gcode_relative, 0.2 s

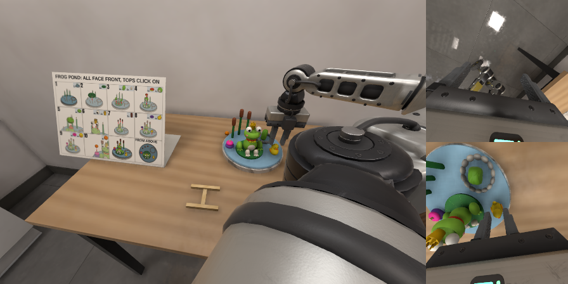R 158 -527 81, 0 -1 -100, -85 -52 0, 26. L 380 310 133, 0 0 -100, 70 -71 0, 110. Base. Head -53 39. Camera 91 -68 411, 46 -62 -63, -80 -60 0

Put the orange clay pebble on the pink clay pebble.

T1 G91 G1 X16.2 Y-28.1 Z16.5 A0.2 B0.1 C0.7 S36.6
